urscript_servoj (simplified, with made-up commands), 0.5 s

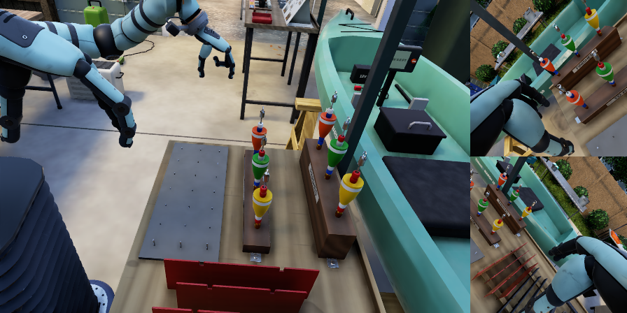R joints 146 91 -99 123 -108 97 -149, 408 -228 446, 0 0 -100, 100 0 0, 81, tips 13 -10 103, 18 89 104, 3 90 105. L joints 64 51 -20 95 91 -116 68, 593 249 289, 0 0 -100, -99 10 0, 40, tips 12 -3 105, 12 -75 105, 5 -36 62. Torso joints 239. Base. Camera 515 -477 616, 15 76 -63, 99 -14 7
right: servoj([2.5506, 1.5921, -1.7194, 2.1448, -1.8832, 1.6846, -2.6027])
right: rq_move(0)
right: set_thumb([0.013, -0.010, 0.103])
right: set_index([0.018, 0.089, 0.104])
right: set_middle([0.003, 0.090, 0.105])
left: servoj([1.1207, 0.8878, -0.3566, 1.6650, 1.5847, -2.0193, 1.1947])
left: rq_move(128)
left: set_thumb([0.012, -0.003, 0.105])
left: set_index([0.012, -0.075, 0.105])
left: set_middle([0.005, -0.036, 0.062])
set_torso([0.239])
set_base([0.000, 0.000, 0.0000])

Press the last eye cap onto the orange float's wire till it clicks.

halt
